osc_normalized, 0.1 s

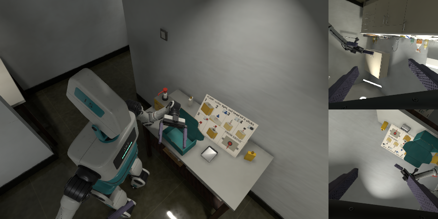R 321 -229 376, 47 88 -7, -83 41 -38, 128. L 337 144 375, 28 -96 -7, 92 29 -28, 128. Base. Camera 480 -339 1252, -24 60 -76, 93 37 0

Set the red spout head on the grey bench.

[-0.003, -0.002, 0.000, 0.000, 0.000, 0.000, -1.00, 0.000, 0.000, 0.000, 0.000, 0.000, 0.000, -1.00, 0.009, 0.000, 0.039]
